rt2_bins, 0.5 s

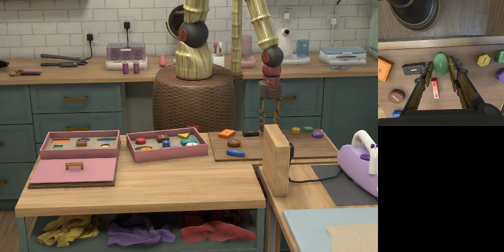R 383 295 43, -1 -1 -100, -6 100 -1, 38. Camera 2557 -10 829, -94 0 -34, 0 100 -1

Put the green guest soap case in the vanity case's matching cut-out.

0 136 102 161 128 128 123 192
